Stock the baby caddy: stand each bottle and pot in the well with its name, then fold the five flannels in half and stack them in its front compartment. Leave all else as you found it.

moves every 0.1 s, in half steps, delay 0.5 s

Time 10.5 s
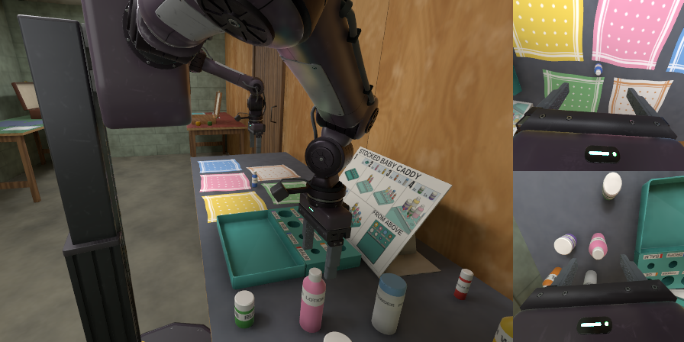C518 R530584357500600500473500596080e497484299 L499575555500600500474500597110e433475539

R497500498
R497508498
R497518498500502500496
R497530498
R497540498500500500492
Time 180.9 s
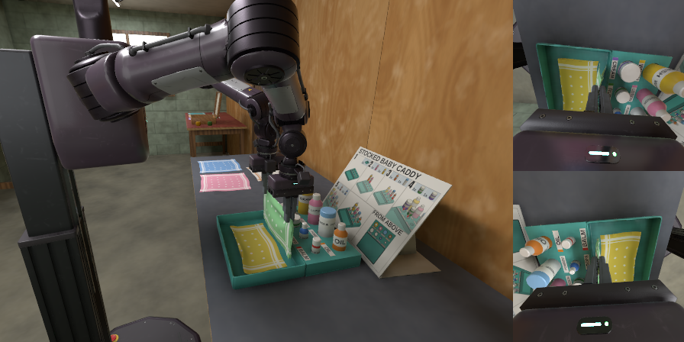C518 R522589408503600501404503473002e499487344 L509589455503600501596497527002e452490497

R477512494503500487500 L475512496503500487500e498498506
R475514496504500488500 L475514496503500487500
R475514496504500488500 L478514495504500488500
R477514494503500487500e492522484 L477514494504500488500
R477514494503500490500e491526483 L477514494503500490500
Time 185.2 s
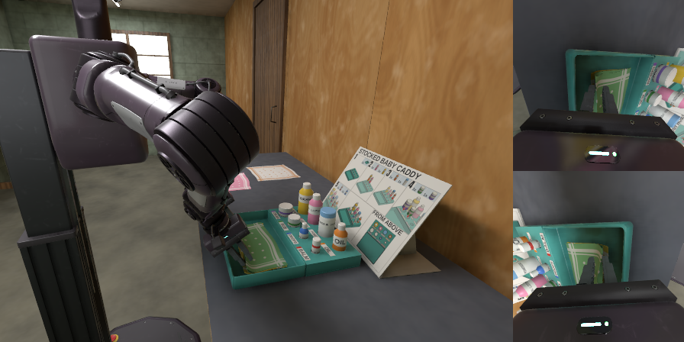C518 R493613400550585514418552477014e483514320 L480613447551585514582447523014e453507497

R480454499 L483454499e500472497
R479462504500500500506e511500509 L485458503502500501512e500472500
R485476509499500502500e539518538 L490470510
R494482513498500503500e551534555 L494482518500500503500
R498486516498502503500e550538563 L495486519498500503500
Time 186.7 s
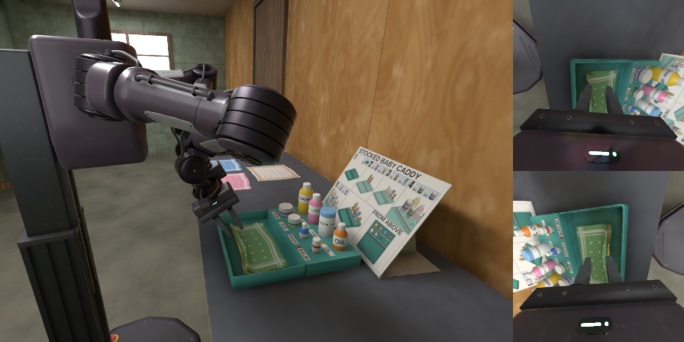C518 R486594406545588514415547477026e501508348 L473594454546588512585453522026e447493510

R494482592497502520503e485446577 L498482593496502518504
R492484593497502520500e486476566 L498486593496502518500
R494484595495502519504e490496558 L497486594495502519503
R494486595495502519500e488508560 L498484596495502519500
R494486592498502519503e484512562 L498484593498502519503
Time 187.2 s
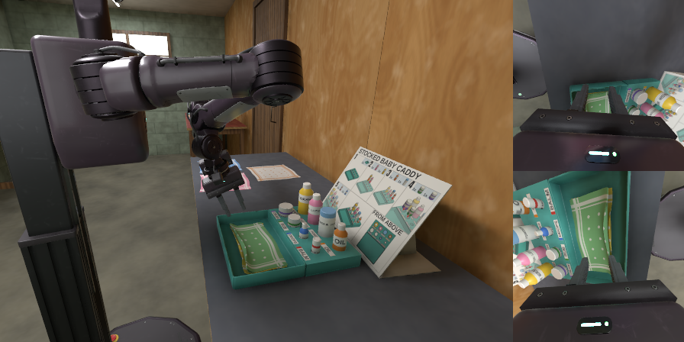C518 R485590431531595508408532477037e505488379 L473590479531595508592468523037e424486534

R494486585498502516500e483506558 L499484586498502516500
R494486572499502514500 L497486572498502516500
R494488559499500512500 L497488559497502513500
R498492542498500509503 L499490543498500509503
R498492529499502507500 L499492530501500506500
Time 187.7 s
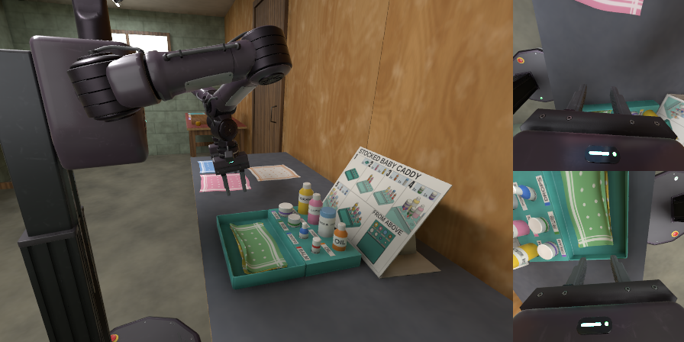C518 R483586458513599503403513478047e500486396 L472586506514599503597486522047e408484542

R498494516 L498496516
L499498504502500501500
hold
hold
hold
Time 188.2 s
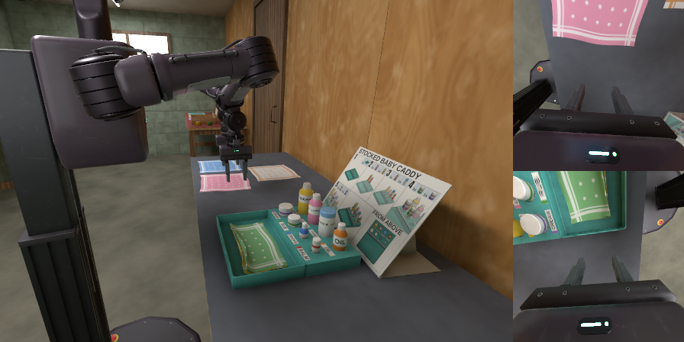C518 R482583475501600500402501479050e496488408 L472583523502600499598498521050e406483543

hold
hold
R502500494 L499498494
L501498493
hold
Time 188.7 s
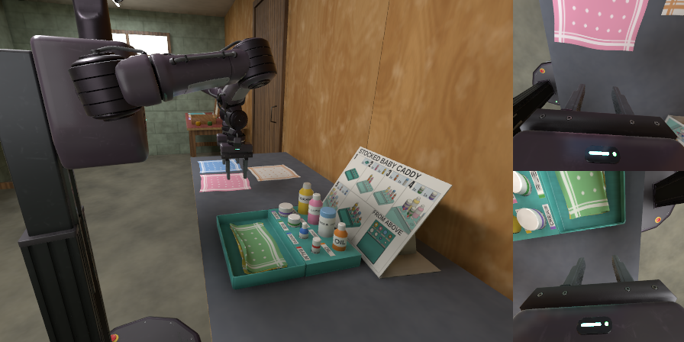C518 R482582477500600500402500480050e496488408 L472583525501600500598499520050e406483543

L500498497
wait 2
B501505500
B502513500
B504523500
B506532500
B508540500
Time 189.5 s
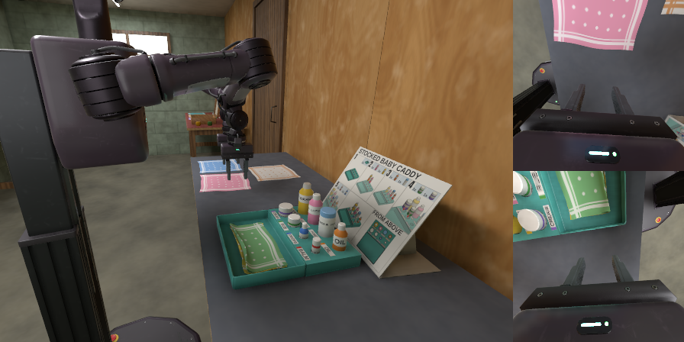C518 R482583476500600500402500480050e496488408 L472583524501600500598499520050e406483543

B509546500
B509551499
B510554499
B510555500
B510556500
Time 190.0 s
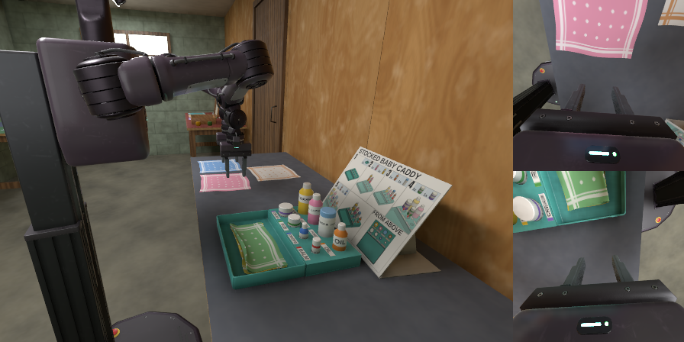C518 R479583487500600500402500480050e492488422 L469582535501600500598499520050e403483556

B510554500
B509551500
B508546500
B508540499
B506533499
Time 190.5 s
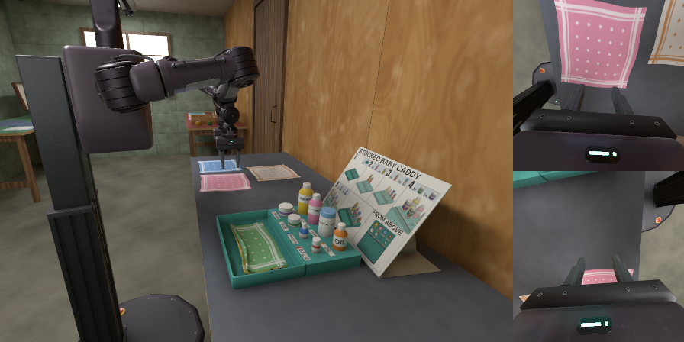C518 R471583516500600500402500480050e484488451 L461583564501600500598499520050e395483585

B504525500
B503515500
hold
hold
hold
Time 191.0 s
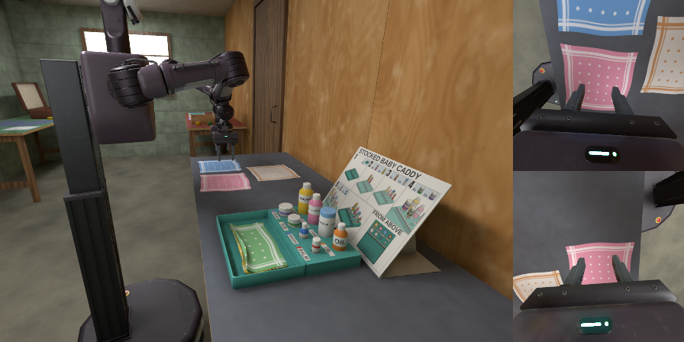C518 R464583541500600500402500480050e478488474 L455583589501600500598499520050e389483609

hold
hold
hold
hold
hold
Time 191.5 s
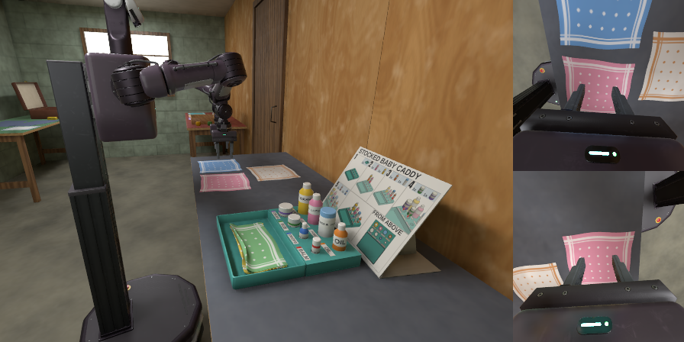C518 R463583546500600500402500480050e477488477 L453582594501600500598499520050e388483613

hold
hold
R503500487501504498500
R507500472501510498500e510494477
R512500456503516500500e517490460
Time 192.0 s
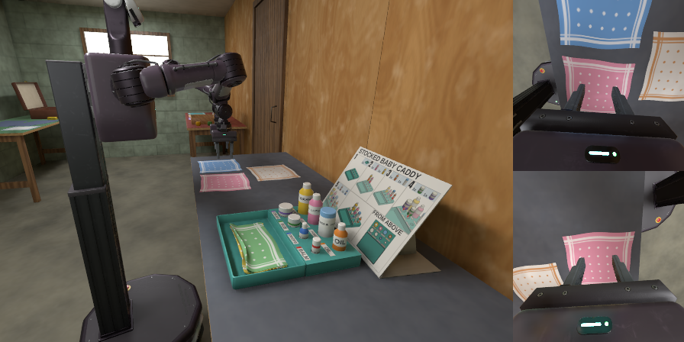C518 R463583547500600500402500480050e476488478 L453583595501600500598499520050e387483613

R519500444506520499500
R523504429507524498500
R527504417505530497503
R530504411507534498500
R530504407507534498504e514504399
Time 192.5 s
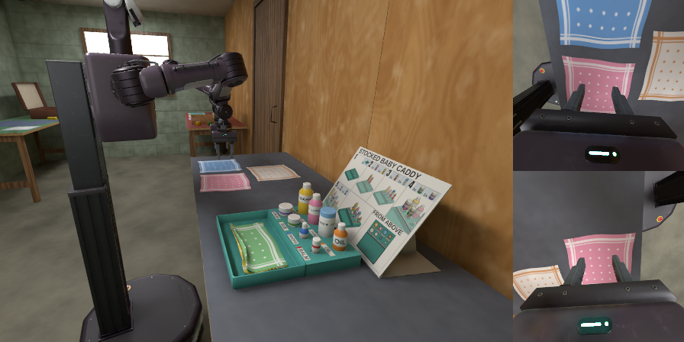C518 R464583543501600501401501485050e479487472 L453583594501600500598499520050e387483613

R530504404507534498500e504500398
R530502407507534498500
R530504407505534497500
R532504405505534497500
R532504405507534498500
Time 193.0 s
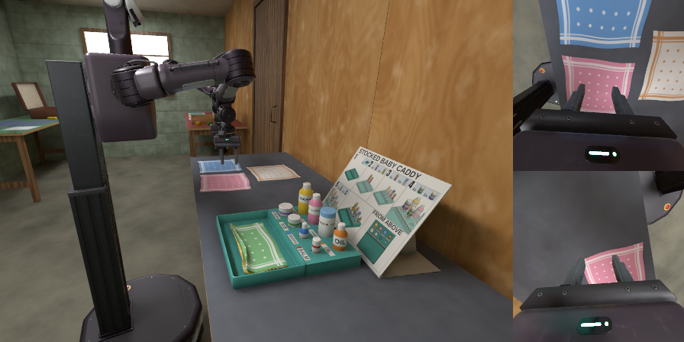C518 R472584522504600507401503513051e485488447 L453583594501600500598499520050e387483613

R532504405507536498503e462512396
R530504407507536498500
R530506407507534495504
R529510406505534497500
R528510407507536498500
